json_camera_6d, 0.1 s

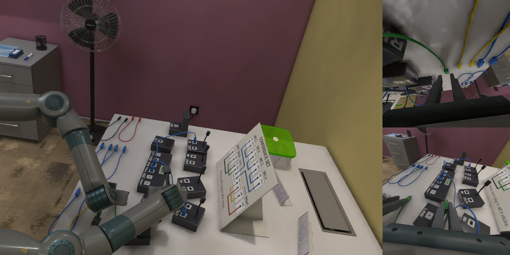R -101 239 1241, -15 10 98, 99 9 14, 11. L -288 254 1271, -2 13 99, -98 -18 0, 25. Base. Camera 949, 15 -85 -51
{"right": {"position": [-0.101, 0.239, 1.241], "rotation": [0.074, -0.991, 0.109, 0.986, 0.089, 0.138], "gripper": 0.011}, "left": {"position": [-0.288, 0.254, 1.271], "rotation": [-0.176, 0.976, -0.131, -0.984, -0.178, 0.000], "gripper": 0.025}, "base": [0.000, 0.000, 0.000]}

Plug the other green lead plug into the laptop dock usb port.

{"right": {"position": [-0.101, 0.239, 1.241], "rotation": [0.074, -0.991, 0.109, 0.986, 0.089, 0.139], "gripper": 0.000}, "left": {"position": [-0.292, 0.260, 1.301], "rotation": [-0.151, 0.980, -0.130, -0.987, -0.157, -0.037], "gripper": 0.025}, "base": [0.000, 0.000, 0.000]}
